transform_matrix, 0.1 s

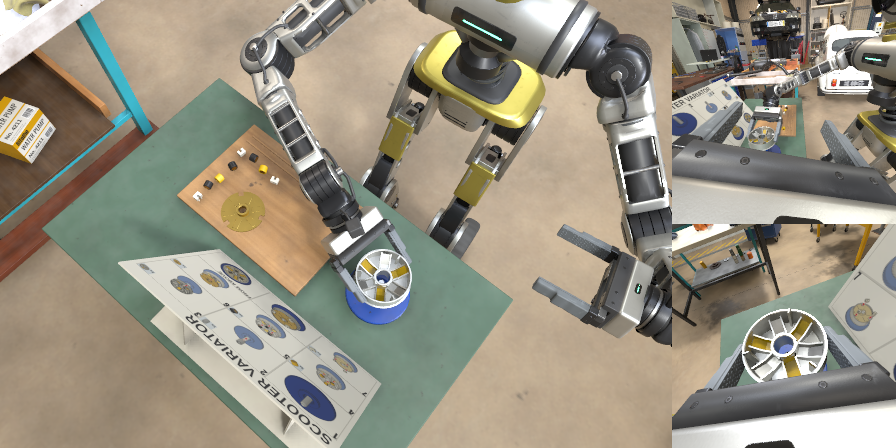R 501 77 98, 22 81 -54, 97 -26 -1, 102. L 403 283 307, 1 -100 -7, -96 1 -29, 110. Base. Camera 794 141 1002, -34 -20 -92, -56 83 3
right matrix: 0.147 0.965 0.217 0.501 0.519 -0.262 0.814 0.077 0.842 -0.007 -0.540 0.098; gripper: 0.102
left matrix: -0.295 -0.955 0.006 0.403 -0.068 0.015 -0.998 0.283 0.953 -0.295 -0.070 0.307; gripper: 0.110
base: 0.000 0.000 0.000

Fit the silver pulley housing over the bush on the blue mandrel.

right matrix: 0.147 0.965 0.217 0.501 0.518 -0.262 0.814 0.077 0.843 -0.007 -0.538 0.092; gripper: 0.092
left matrix: -0.295 -0.955 0.006 0.402 -0.068 0.015 -0.998 0.283 0.953 -0.295 -0.070 0.307
